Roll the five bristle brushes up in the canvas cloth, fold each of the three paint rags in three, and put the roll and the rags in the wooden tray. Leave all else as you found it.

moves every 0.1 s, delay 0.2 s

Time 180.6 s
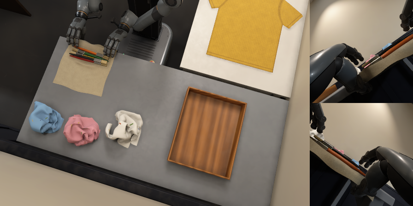C578 R397789392484553417490415448067t517505623i527588625m506589625r484589621e417715496 L440788380469553421520585549067t516495624i527411625m506411625r484411621e522722419

R500493501 L500493501
R500493501 L500493500t501497500
R500494501 L500493500t501496500
R500494501 L500493500t501495500
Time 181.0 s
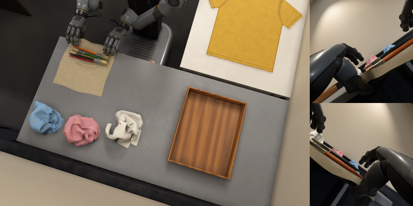C578 R397786393484553417490415448067t517505623i527588625m506589625r484589621e417713499 L440785381469553421520585549070t516498624i527411625m506411625r484411621e525722419

R501494500 L500494500
R501495500 L501496500t500496500
R500496500 L500497500
R500498500 L500498500
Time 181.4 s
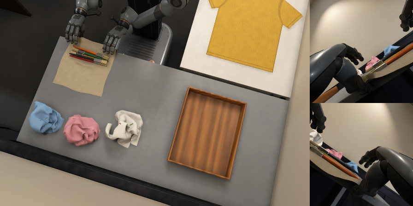C578 R397783393484553417490415448067t517505623i527588625m506589625r484589621e418712501 L441783381469553421520585549068t517496623i527411625m506411625r484411621e527722418

hold
hold
R500501500t500505500i500499500m500497500r500497500 Li500502500m500503500r500503500
R500501501t500507500i500497500m500495500r500495500 L500501500t500498500i500504500m500505500r500505500
R501502502m500495500 L500502501t500499500m500505500r500505500
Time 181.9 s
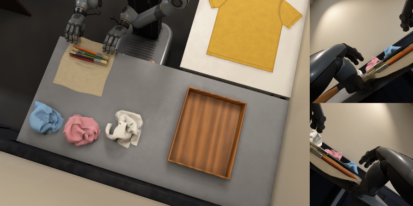C578 R397782393484553417490415448067t517505623i527588625m506589625r484588621e418712502 L441782381469553421520585549067t517495623i527411625m506411625r484411621e528722418

R501502502t500505500i500496500m500495500r500495500 L501502502i500504500m500505500r500505500
R500502501t500505500i500496500m500495500r500495500 L501502502i500504500m500505500r500505500
R500502501i500496500m500495500r500495500 L500503502i500504500m500505500r500505500
R501502502t500504500i500496500m500495500r500495500 L500502502i500505500m500505500r500505500
